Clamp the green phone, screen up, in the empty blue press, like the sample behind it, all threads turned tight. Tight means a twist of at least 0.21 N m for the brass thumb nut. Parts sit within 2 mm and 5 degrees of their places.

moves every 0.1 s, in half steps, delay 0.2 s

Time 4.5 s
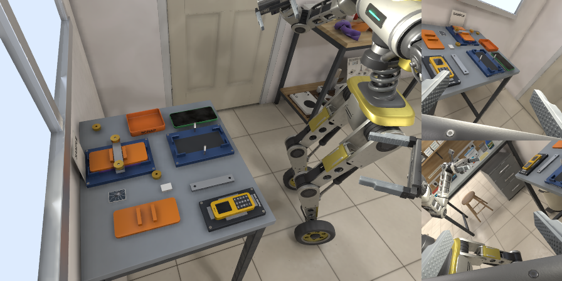C546 R567591485514534407409540501110e613616558 L593605344416525548543478587110e684622364

hold
B504500503
B513500512
B525501524
L497502499 B538501536
B548502546
R497502499 B555502553
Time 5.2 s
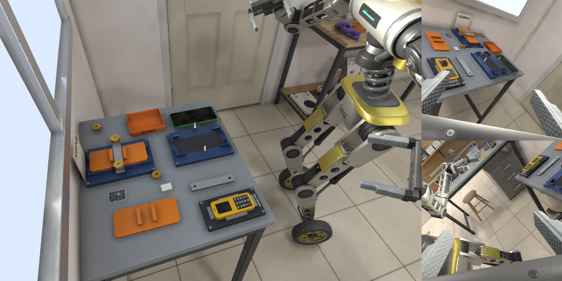C546 R556591479520534408409540495110e596616554 L590605339413525542537478590110e680622366

B560503557
R499500498 B563504559
L500500500 B562504559
B559503557
B553502551
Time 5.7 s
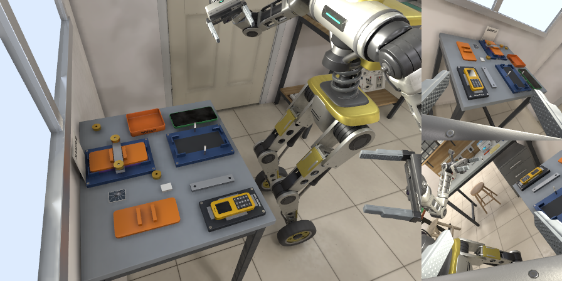C546 R520591453539534414412541475110e543617536 L584605325406525522517478596110e666622370

B544502543
B534502533
L502500499 B523501522
B510500510
R501498504
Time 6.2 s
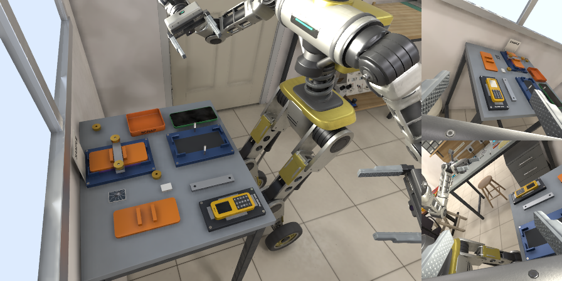C546 R499591431552534421417541462110e510616516 L581605313404525508502478597110e655622371

L501498502
hold
hold
hold
hold
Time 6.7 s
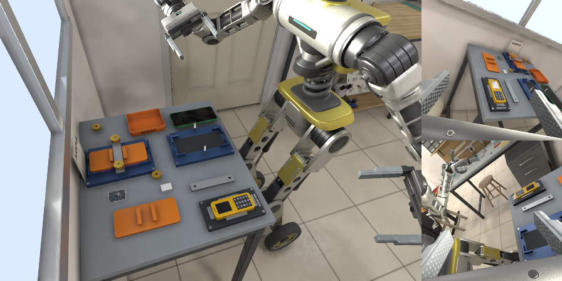C546 R499591431552534421417540462110e509616516 L581605314404525508502478597110e655622371

R502518499513508500482 L475508506498498494481
R506540500528520502500 L447516513499496490500
R509558503540532502500 L425522520497496484500
R510570505549540501500 L411526524498494480500
R510576505551546502500 L403530525498492480500
R508576506547550504500e506480525 L399530526496492480500
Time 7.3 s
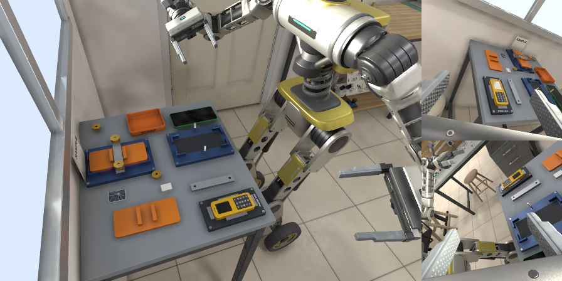C546 R500600432538552424412546488092e512612525 L568609317406534505498479598105e655621368

R503576503546552504500e498492507 L399528526495492478500
R494578502544556507500e489502487 L399528526497494478500
R482580495539558510500e484518463 L399530526498494480500e443486403
R475580487535558512500e483534442 L401530526498492480500e424488403
R483578487530558515500 L407528524498492480500e414484408
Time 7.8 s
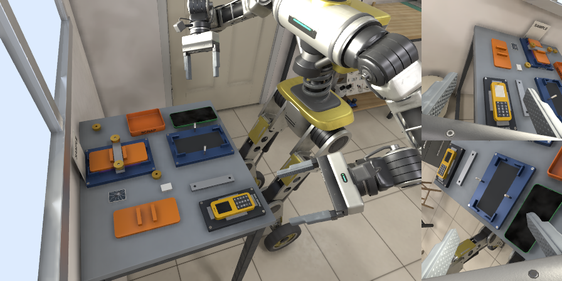C546 R501622432501583444420534549092e510611524 L541617324415552498488484598091e647617347

R497572490526556517500 L413526522498492480500e401486423
R511564501523552518500e494524447 L414526521496494480500e389498441
R519556513519550519500e485504461 L414526519496494480500e380512465
R520546523514538517500e485496480 L412526520498492480500e370524489
R517538526507518508500e490486509 L407526524498492480500
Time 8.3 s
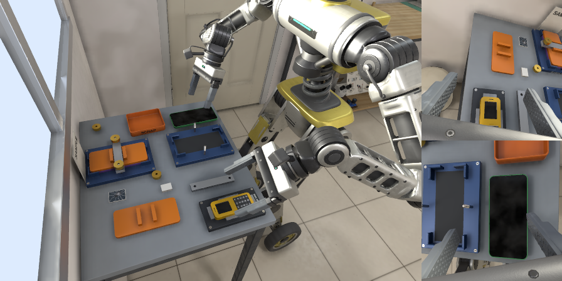C546 R500642431466591476453506588092e508619509 L516625330426567491479490597091e619616328

R510530524e496484527 L403526525496494480500
R504516513e500490519 L405526524496494480500
R503504503499500498500 L419522522496494482500
L440516517498496486500
L464510512499498492500
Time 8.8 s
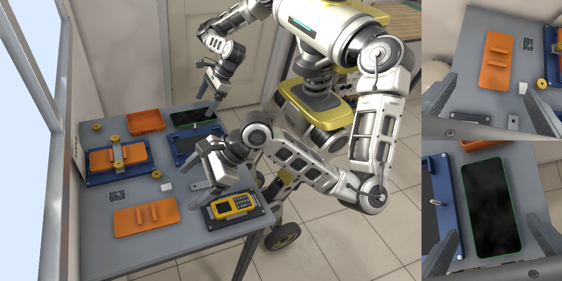C546 R503649436459590485465500594092e507617512 L490632337441579484471498596091e584620333

R500500500 L485504505
hold
hold
R491522497e495492504
R481542494e490486507
